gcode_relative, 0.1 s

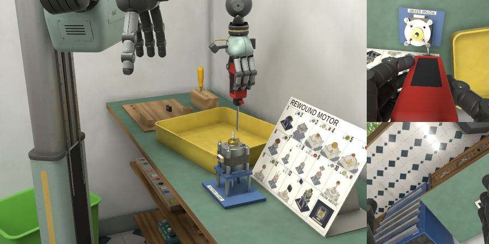R 362 -560 1349, 0 0 -100, 0 100 0, 126, tips 0 -75 145, 23 74 147, 0 74 147, -23 74 147. L 486 24 1151, 0 -1 -100, -54 84 0, 35, tips 0 26 144, 23 -25 146, 0 -27 147, -23 -24 146. Base. Camera 628 -1426 1528, -20 92 -32, 98 20 -3

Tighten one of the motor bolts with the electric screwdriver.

T2 G91 G1 X-0.5 Y0.4 Z-3.9 A-0.7 B0.0 C0.0 S20.7
